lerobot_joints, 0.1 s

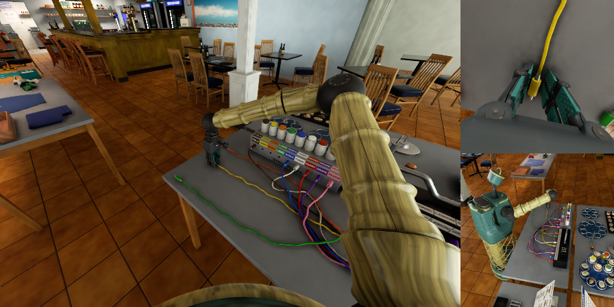R joints 110 27 55 91 -70 -65 18, 808 -85 839, 0 1 -100, -60 80 1, 27. Torso joints 566. Base. Camera 135 -20 1426, 76 -17 -62, -22 -97 0
{"j1.pos": 110.2, "j2.pos": 26.7, "j3.pos": 55.3, "j4.pos": 91.3, "j5.pos": -70.3, "j6.pos": -65.2, "j7.pos": 17.9, "grip.pos": 24, "t1.pos": 565.7, "forward.pos": 0.0, "left.pos": 0.0, "turn_left.pos": 0.0}

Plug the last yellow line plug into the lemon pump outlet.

{"j1.pos": 110.1, "j2.pos": 26.7, "j3.pos": 55.1, "j4.pos": 91.4, "j5.pos": -70.4, "j6.pos": -64.9, "j7.pos": 17.9, "grip.pos": 24, "t1.pos": 565.7, "forward.pos": 0.0, "left.pos": 0.0, "turn_left.pos": 0.0}
